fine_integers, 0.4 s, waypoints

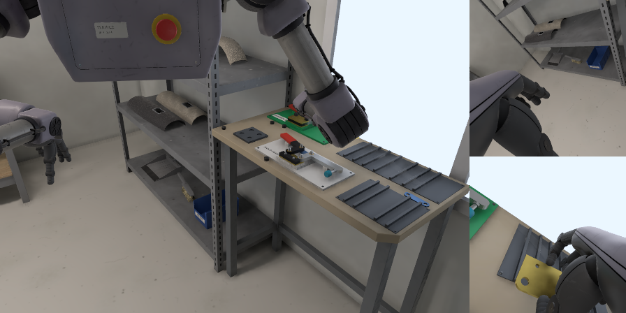R 350 -580 83, -9 -10 -99, 30 -95 7, 26, tips 15 18 109, 23 75 110, 5 45 63, -12 43 56, -28 40 51. L 179 300 116, 0 0 -100, -100 0 0, 96, tips 15 12 123, 26 -105 124, 5 -106 125, -16 -106 122, -40 -102 103. Base. Camera -708 -104 628, 87 -8 -49, -9 -100 0
35014,-58018,8344,30123,4576,-1548,2641,1464,1841,10855,2345,7495,11016,500,4471,6313,-1181,4337,5621,-2770,3994,5091,17941,29992,11564,22225,-22188,-33,9600,1502,1199,12308,2592,-10544,12443,500,-10621,12529,-1612,-10634,12168,-3973,-10204,10318,0,0,0

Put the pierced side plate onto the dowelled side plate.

35260,-56751,8360,29714,6805,-1362,1152,1549,2509,10731,2247,6807,10769,500,4473,6304,-1170,4341,5613,-2748,4006,5174,17985,29991,11571,22227,-22192,-34,9600,1500,1196,12309,2592,-10541,12444,500,-10618,12530,-1612,-10633,12168,-3972,-10202,10319,0,0,0
